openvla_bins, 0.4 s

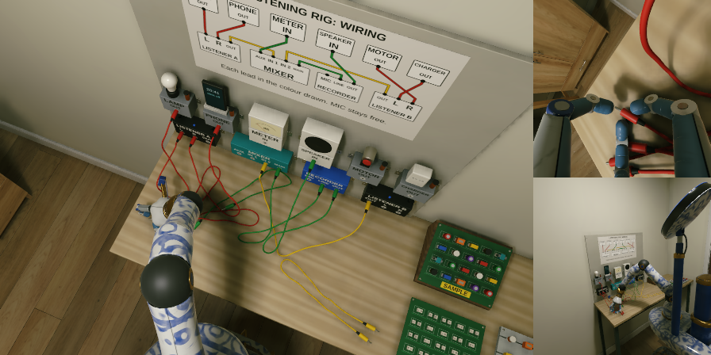R -337 118 1319, -56 19 81, 80 39 46, 26, tips 0 -21 132, 18 10 132, -18 10 133. Base. Camera 1282, 1 -38 -93

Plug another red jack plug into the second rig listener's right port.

130 130 127 129 112 88 46 128 128 128 128 128 128 128 128 128 128 128 128
